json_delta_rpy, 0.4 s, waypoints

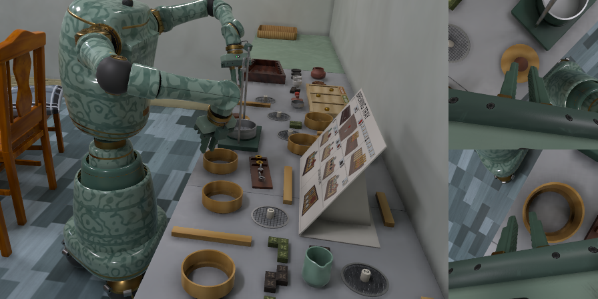R 471 -308 81, -28 27 -92, 71 71 -1, 20. L 491 141 147, 21 -32 -92, -83 -55 0, 18. Base. Camera 701 -1390 618, -15 89 -44, 98 18 4

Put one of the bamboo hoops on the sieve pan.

{"right": {"position": {"x": -0.1, "y": -1.2, "z": -11.9}, "rotation": {"roll": -0.1, "pitch": 0.0, "yaw": -0.1}}, "left": {"position": {"x": 107.2, "y": 119.8, "z": 6.6}, "rotation": {"roll": 0.3, "pitch": -0.2, "yaw": 1.2}}}
